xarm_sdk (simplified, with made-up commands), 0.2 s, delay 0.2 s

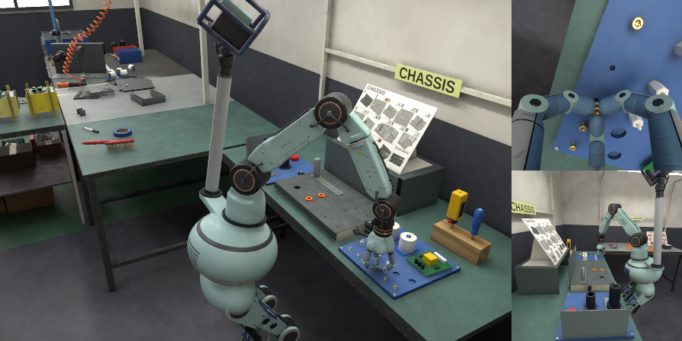R 275 -355 14, 0 1 -100, 100 -10 0, 7, tips 0 -11 132, 10 6 132, -10 6 132. Base. Camera -599 -1187 961, 40 80 -45, 90 -44 0
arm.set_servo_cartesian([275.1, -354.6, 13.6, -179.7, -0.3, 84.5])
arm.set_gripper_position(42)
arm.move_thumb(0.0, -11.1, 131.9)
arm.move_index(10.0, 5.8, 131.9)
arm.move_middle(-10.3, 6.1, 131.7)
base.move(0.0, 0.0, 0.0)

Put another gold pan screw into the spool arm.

arm.set_servo_cartesian([294.4, -303.0, 48.5, -179.8, -0.3, 85.2])
arm.set_gripper_position(0)
arm.move_thumb(0.0, -9.3, 130.9)
arm.move_index(7.0, 4.5, 130.3)
arm.move_middle(-7.9, 4.9, 130.3)
base.move(-0.1, 0.0, 0.0)
